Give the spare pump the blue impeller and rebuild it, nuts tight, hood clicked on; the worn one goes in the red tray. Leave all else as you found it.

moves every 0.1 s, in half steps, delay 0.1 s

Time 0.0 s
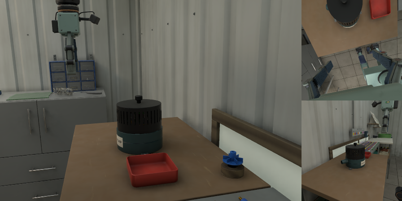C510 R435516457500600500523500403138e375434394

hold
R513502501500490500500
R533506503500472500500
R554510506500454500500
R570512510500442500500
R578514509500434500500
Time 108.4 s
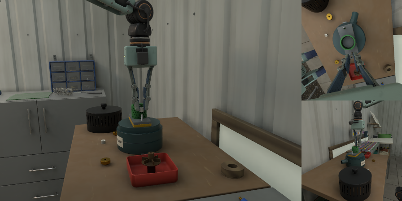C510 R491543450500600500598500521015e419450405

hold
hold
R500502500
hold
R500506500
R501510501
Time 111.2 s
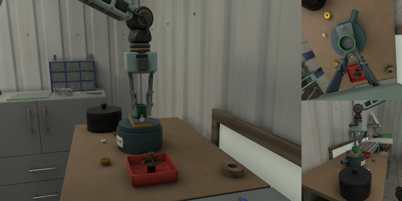C510 R490542450500600500598500521030e417449406

R457448523
R439478534
R425504540
R420524543
R423536543
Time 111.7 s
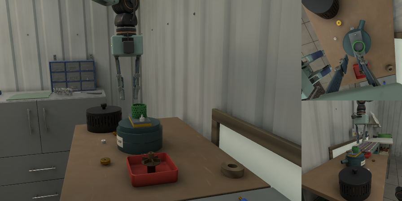C510 R476535458501600500598500521030e407444406

R429546538
R436556534
R445566531
R456576525
R467580518
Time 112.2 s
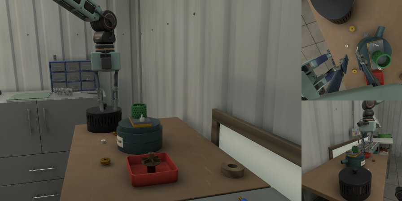C510 R458549468500600500598500521030e404444410

R478586512
R488580508
R492564503
R496538502
R500516500
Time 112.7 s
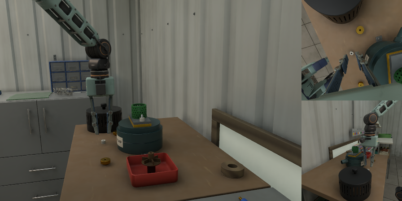C510 R454570471500600499598500521030e410448415

R501504499
R501500499
hold
hold
R501508501
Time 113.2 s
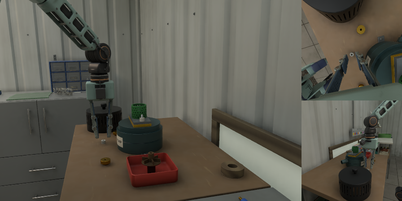C510 R454571471500600500598500521030e410448415

R501516501
R501520501
R500518500
R500516500
R500512500
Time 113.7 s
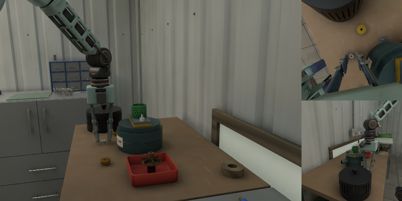C510 R454575471500600500598500521030e412450417

hold
hold
R500500500500500500480
hold
hold
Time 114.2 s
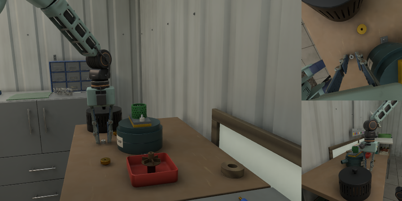C510 R454576471500600500598500521019e412450417

hold
hold
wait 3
R500480500
R501458501
R511434502
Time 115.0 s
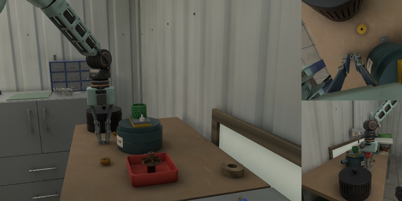C510 R454573471500600500598500521015e410449416

R526418505
R541414505
R553420508
R563430509
R570436510
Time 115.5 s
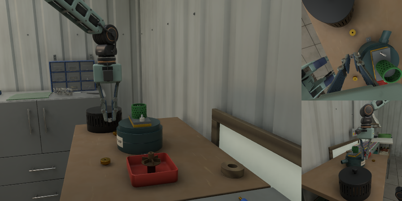C510 R464552472500600500598500521015e410447413

R574444511
R573454510
R563474509
R550492508
R530512506
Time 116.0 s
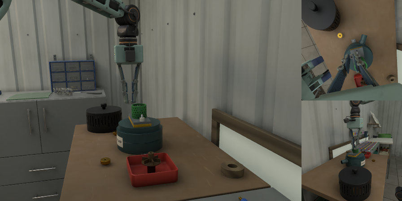C510 R482540475500600500598500521015e419455416

R514522502
R504516501
hold
R499500499
hold
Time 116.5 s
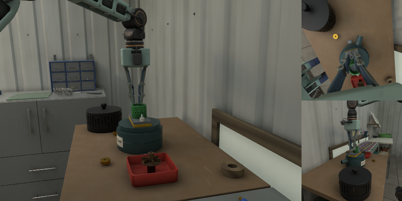C510 R485543475500600500598500521015e421456417

hold
R500502500
R500506500
R500510500
R500510500
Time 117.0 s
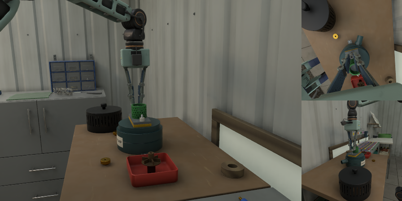C510 R485544475500600500598500521015e421456417

R500510500
R500512500
R500512500
R500512500
R500512500
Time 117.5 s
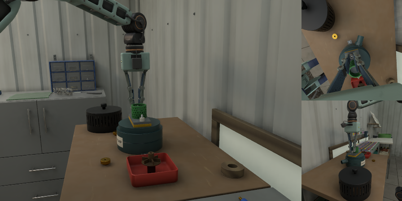C510 R485547475500600500598500521015e422456417

R500512500
R500512500
R500512500
R500508500
R500504500
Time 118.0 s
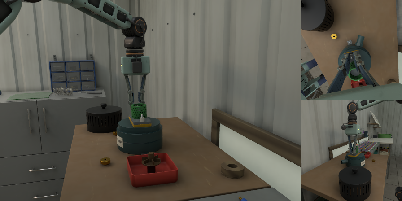C510 R485550475500600500598500521015e422457418

hold
hold
R500502500500500500515
hold
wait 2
R500488500
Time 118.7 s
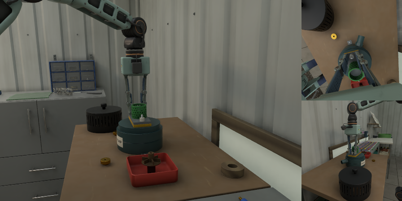C510 R485550475500600500598500521030e422457418

R500466500
R498440496
R495420490
R489426474
R477462449
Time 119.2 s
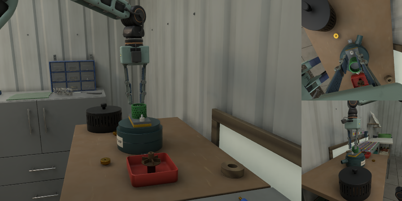C510 R484536473501600500598499521030e418453415

R468494425500500500513
R462514411
R459522403
R457524401
R459530406
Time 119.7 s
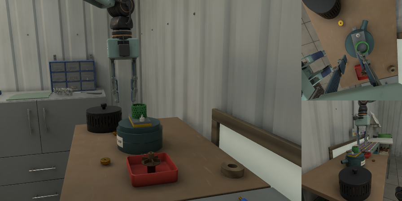C510 R475537451501600501598499521043e403441401

R462540411
R468554422
R473568437
R478584453
R486594465499500501500
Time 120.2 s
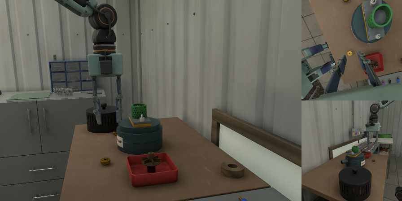C510 R465551431501600500598499521043e397438395

R492590479
R495574490
R499546499
R500520500
R500504500
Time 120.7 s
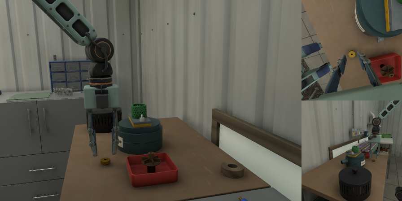C510 R464570427500600500598500521043e405441397

hold
hold
R500508500
R500516500
R500520500
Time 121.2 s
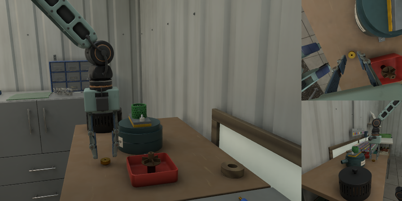C510 R464572427500600500598500521043e406442397

R500518500
R500514500
R500512500
hold
hold
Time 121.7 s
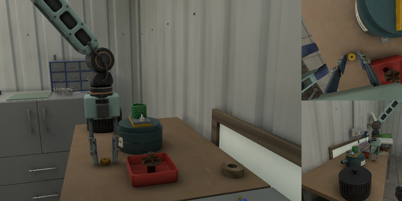C510 R464576427500600500598500521043e409443398

R500500500500500500479
R500500500
hold
hold
hold
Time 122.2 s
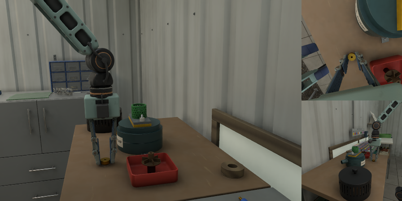C510 R464576427500600500598500521028e409443398

hold
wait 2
R500478500
R503456503
R512432511
R524416522
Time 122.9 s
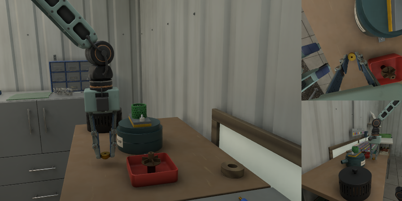C510 R465567428500600500598500521028e404441396

R537414531
R547426540
R557434550
R562442554
R562448554
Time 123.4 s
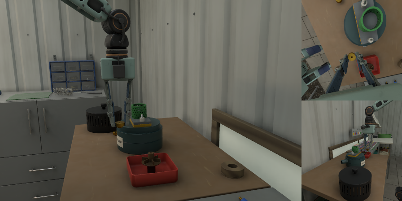C510 R478547439500600500598500521028e407443399

R560454553
R553470546
R541486538
R525506523
R512518511
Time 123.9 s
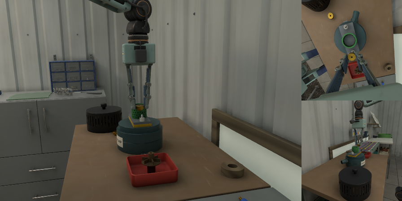C510 R490540450500600499598501521028e418450405

hold
R500506500
hold
hold
hold
hold
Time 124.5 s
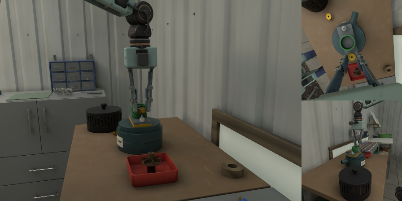C510 R491542450500600500598500521028e418450405

R500504500
R500508500
R501510499
R501510499
R500510500
R500508500
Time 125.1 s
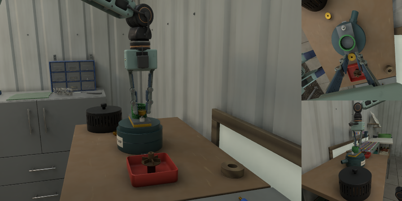C510 R491545450500600500598500521028e419450405

hold
hold
R499500501500500500510
R499500501500500500507
R500500500
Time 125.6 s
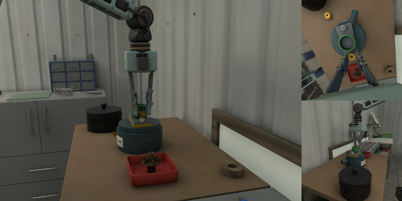C510 R491545450500600500598500521035e419451405

hold
R501500490
R500498470
R504498463
R519498479
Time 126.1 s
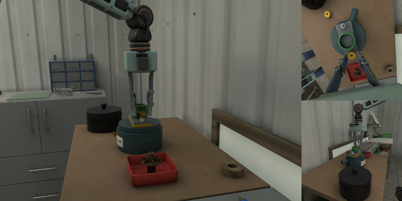C510 R491545446500600500598500521034e418449403

R523500513
R507502552
R485500567
R472500551
R474500498
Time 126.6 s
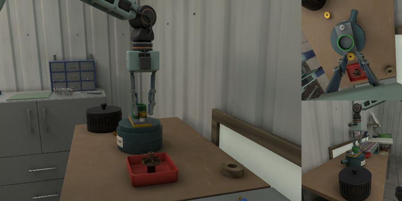C510 R491545453499600499598501521035e420451407

R488500448
R510500433
R522500455
R524500503
R511500553e518520533
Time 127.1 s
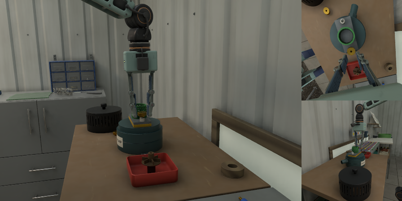C510 R493545444500600500598499521034e420451404

R486502566
R474502546
R474500495
R489498447
R510498433
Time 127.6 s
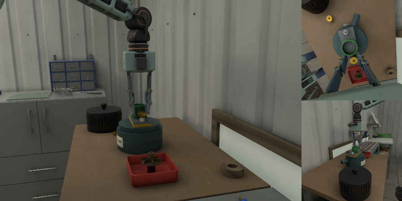C510 R489545452501600500598499521036e417449405

R522500458
R526500505
R512502552
R486502566
R474500549
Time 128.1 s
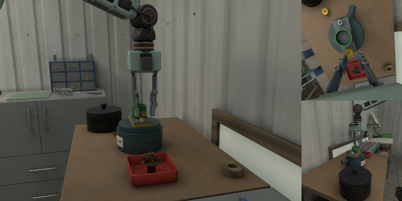C510 R492545450499600499598502521035e420452407

R474500498
R489498447
R510500433
R522500455
R526500502
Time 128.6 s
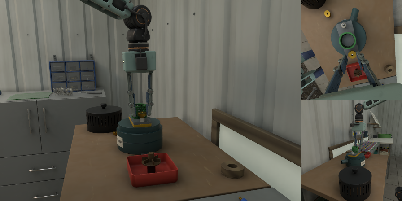C510 R491545445501600500598499521034e418449404

R512502552
R486502566
R474500549
R474500498
R489500447
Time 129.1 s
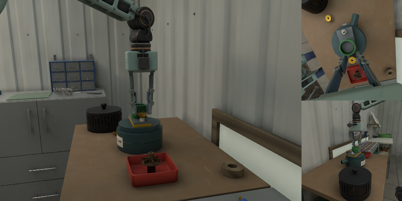C510 R489546454500600499598501521034e418450407

R511500432
R523500454
R526500502
R511500553
R485502567
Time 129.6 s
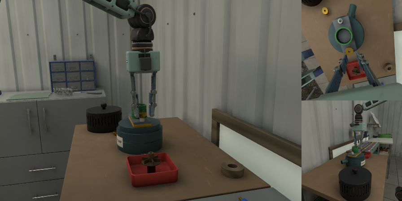C510 R493545445499600499598501521036e421452406

R472500551
R473500497
R492498447
R510498430
R522498455
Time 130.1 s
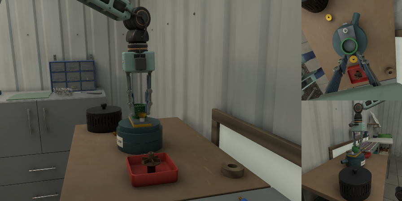C510 R490546448501600500598499521035e417449404

R526500505
R512502552
R486502566
R474500549
R473500497
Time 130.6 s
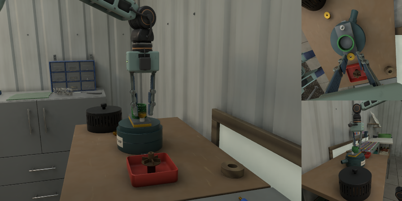C510 R491546453499600499598501521034e419451408

R491500445
R511500432
R524500456
R526500505
R512502552
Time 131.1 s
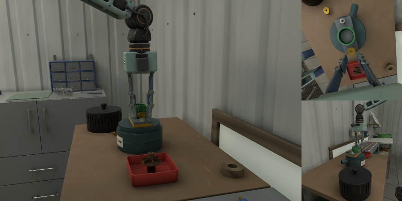C510 R493545445500600500598500521034e420451404

R486502566
R474500546
R474500495
R489498447
R511498432
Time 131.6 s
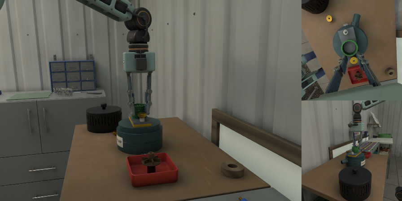C510 R489546452501600500598499521036e417449405

R522498455
R526498505
R511502553
R486502566
R475500548
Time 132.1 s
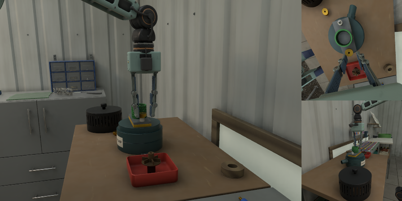C510 R492546450499600499598502521036e421452407

R473500503
R491500448
R508500432
R515500460
R513500504
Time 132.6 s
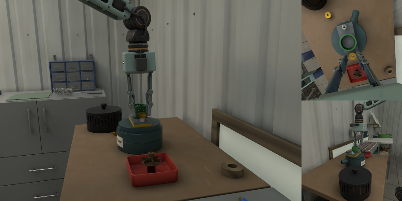C510 R491546446501600501598498521035e418449404

R502500524
R491502522
hold
hold
hold
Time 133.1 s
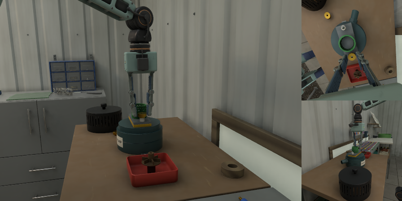C510 R491546450500600500598500521034e419451406

hold
hold
R501500499500492500500
R501500499500454500500
R501500499500420500500
R500500500500438500500
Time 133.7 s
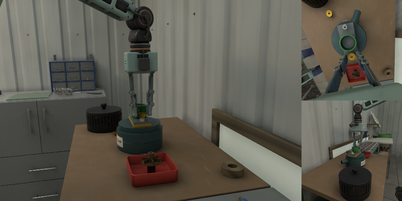C510 R491546450500600500591500542034e420451404

R500500500500476500500
hold
R500500500500500500466
hold
hold
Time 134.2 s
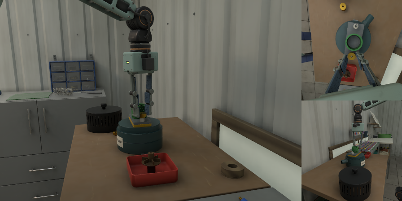C510 R491546450500600500581500559030e420451404

hold
hold
hold
R500500500500506500500
R500500500500532500500
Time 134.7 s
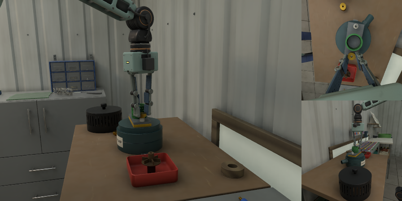C510 R491546450500600500581500559028e420451404

R500500500500560500500
R500500500500572500500
R500500500500568500500
R500500500500546500500
hold
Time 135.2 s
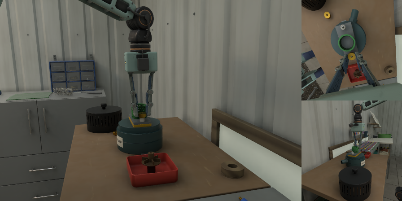C510 R491546450500600500599500512027e419451406

hold
hold
R500500500500504500516
hold
hold
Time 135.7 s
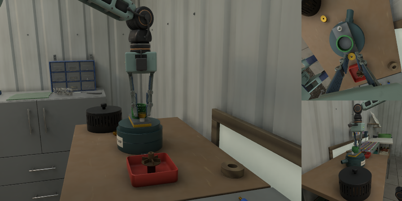C510 R491546450500600500600500508034e419451406

hold
hold
hold
R500488500
R500468500
R493454510
